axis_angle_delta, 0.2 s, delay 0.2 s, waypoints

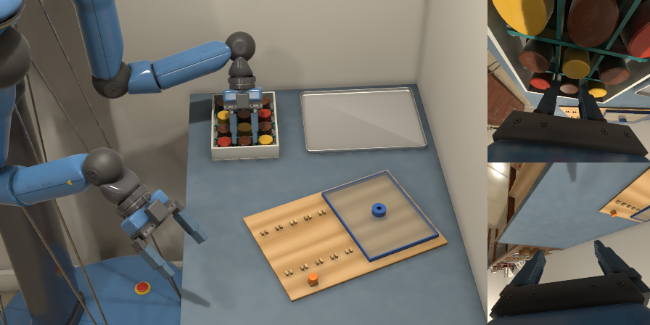R 405 -289 187, 72 -26 -64, 35 94 0, 94. L 400 221 44, 14 -52 -85, 97 25 0, 40. Base. Camera 798 -1248 1358, -20 71 -68, 97 23 -4

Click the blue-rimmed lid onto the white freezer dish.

right position: 0.0 0.0 0.0; rotation: -0.08 0.40 0.91 0.5
left position: 1.3 -0.6 2.6; rotation: 0.49 0.73 -0.48 0.8
base: 0.0 -0.1 0.0
